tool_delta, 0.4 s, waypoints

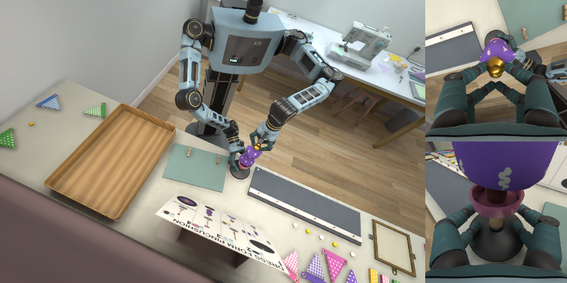R 307 896 401, 34 34 -88, -93 0 -36, 59, tips 19 -38 131, 19 38 131, -19 38 131, -19 -37 131. L 318 670 416, 0 100 0, -78 0 62, 21, tips 18 18 131, 19 -20 131, -19 -7 127, -19 5 127. Base. Camera 937, 14 85 51, 99 -16 0

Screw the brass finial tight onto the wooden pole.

R491501503500498500501t500500500i500500500m500490499r500509500 L511480501500500620485t500487495i500518493m500505497r500494497 B500500500
